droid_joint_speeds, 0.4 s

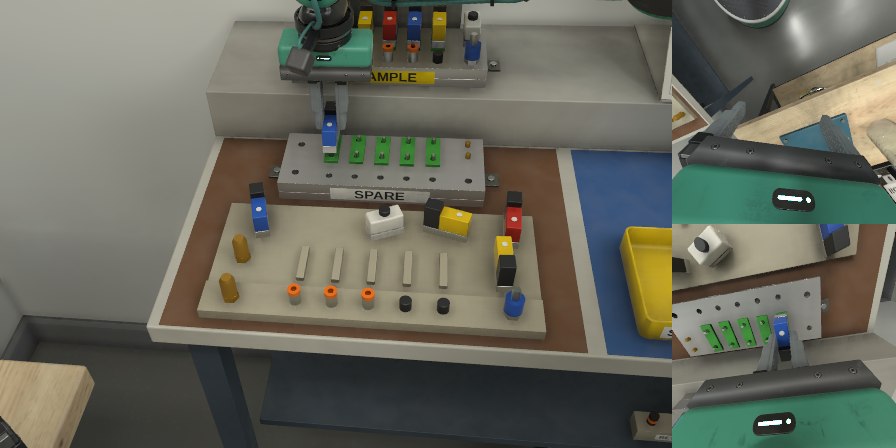R joints 85 33 -91 64 -92 85 -95, 745 -279 71, 0 1 -100, 81 58 0, 17. L joints 70 58 -51 117 -90 114 -125, 497 316 220, 0 0 -100, 0 100 0, 110. Torso joints 678. Base. Camera 226 255 636, 49 -50 -72, -75 -66 -5

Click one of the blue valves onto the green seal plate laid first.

[-0.02, 0.00, 0.00, -0.02, -0.01, -0.02, 0.02, 1.00, 0.00, 0.00, 0.00, 0.00, 0.00, 0.00, 0.00, 0.00, 0.000, 0.000, 0.000, 0.000]
